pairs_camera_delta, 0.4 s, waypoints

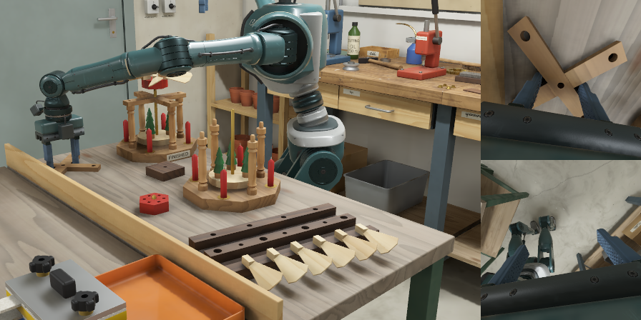R -131 -541 2056, 0 95 32, 3 -32 95, 110. L -458 10 1489, -1 95 32, 74 -21 64, 59. Base. Camera 500, 1 -95 -32

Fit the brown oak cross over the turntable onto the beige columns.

R: position x=+0 y=+0 z=+0 | L: position x=+32 y=-37 z=-26 rotation rx=+0.0 ry=-2.5 rz=-0.8 grip=-9
